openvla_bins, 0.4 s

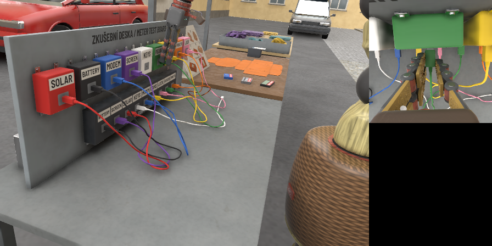R -62 -240 1080, -28 86 44, 34 -34 88, 17. Base. Camera 435, 8 -91 -39

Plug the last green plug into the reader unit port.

123 127 129 129 127 128 14 128 128 128
